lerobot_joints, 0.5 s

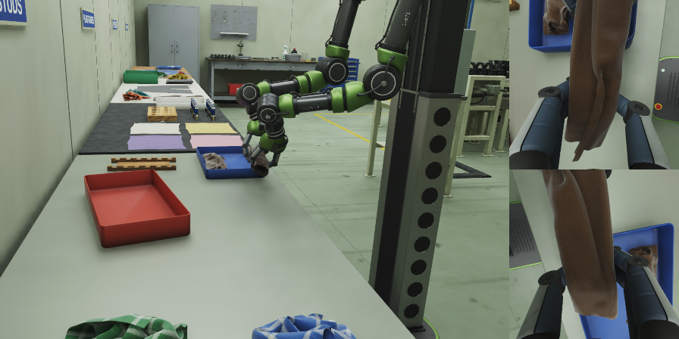R joints -6 4 77 18 -107 5, 463 -118 888, 24 25 -94, 97 -9 22, 4, tips 0 -11 146, 12 10 147, -12 9 146. L joints -21 6 74 25 -94 7, 464 -13 887, 31 -41 -86, -94 0 -34, 3, tips 0 11 146, 12 -11 147, -12 -9 146. Torso joints 830. Base. Camera 797 1421 1316, -21 -94 -29, -98 21 4
{"right_j1.pos": -5.7, "right_j2.pos": 4.3, "right_j3.pos": 77.4, "right_j4.pos": 17.8, "right_j5.pos": -106.6, "right_j6.pos": 4.8, "right_grip.pos": 3, "right_thumb_x.pos": 0.0, "right_thumb_y.pos": -11.3, "right_thumb_z.pos": 146.2, "right_index_x.pos": 11.5, "right_index_y.pos": 10.1, "right_index_z.pos": 147.0, "right_middle_x.pos": -11.5, "right_middle_y.pos": 8.6, "right_middle_z.pos": 146.5, "left_j1.pos": -20.8, "left_j2.pos": 5.5, "left_j3.pos": 74.2, "left_j4.pos": 24.8, "left_j5.pos": -93.9, "left_j6.pos": 6.9, "left_grip.pos": 3, "left_thumb_x.pos": 0.0, "left_thumb_y.pos": 10.6, "left_thumb_z.pos": 145.6, "left_index_x.pos": 11.5, "left_index_y.pos": -10.8, "left_index_z.pos": 147.1, "left_middle_x.pos": -11.5, "left_middle_y.pos": -8.7, "left_middle_z.pos": 146.3, "t1.pos": 830.2, "forward.pos": 0.0, "left.pos": 0.0, "turn_left.pos": 0.0}

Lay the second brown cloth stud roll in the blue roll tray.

{"right_j1.pos": -5.7, "right_j2.pos": 4.2, "right_j3.pos": 77.6, "right_j4.pos": 17.8, "right_j5.pos": -106.8, "right_j6.pos": 4.8, "right_grip.pos": 0, "right_thumb_x.pos": 0.0, "right_thumb_y.pos": -8.7, "right_thumb_z.pos": 145.2, "right_index_x.pos": 11.5, "right_index_y.pos": 7.9, "right_index_z.pos": 146.9, "right_middle_x.pos": -11.5, "right_middle_y.pos": 7.8, "right_middle_z.pos": 146.2, "left_j1.pos": -20.8, "left_j2.pos": 5.5, "left_j3.pos": 74.3, "left_j4.pos": 24.8, "left_j5.pos": -93.9, "left_j6.pos": 6.9, "left_grip.pos": 0, "left_thumb_x.pos": 0.0, "left_thumb_y.pos": 9.1, "left_thumb_z.pos": 145.7, "left_index_x.pos": 11.5, "left_index_y.pos": -8.5, "left_index_z.pos": 146.2, "left_middle_x.pos": -11.5, "left_middle_y.pos": -8.5, "left_middle_z.pos": 146.2, "t1.pos": 830.5, "forward.pos": 3.1, "left.pos": -17.3, "turn_left.pos": 0.0}
